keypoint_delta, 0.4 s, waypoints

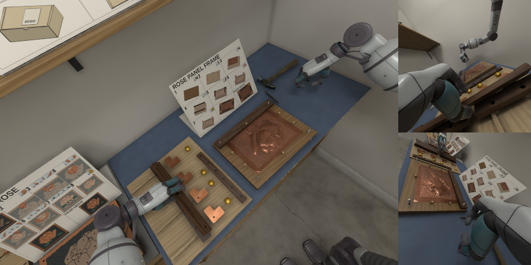R 396 702 643, -1 100 0, -100 -1 1, 11, tips 24 36 133, 26 81 135, 8 54 93. L -213 735 185, 40 86 33, -66 52 -55, 38, tips 21 -28 154, 30 -87 155, 6 -87 155. Base. Camera 1607, -14 84 53, 99 16 0

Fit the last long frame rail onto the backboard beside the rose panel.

R499500500497500500506500500t500500500i500500500m500501499 L495503497511491508490508491t500492500i500509500m500510500 B500500500
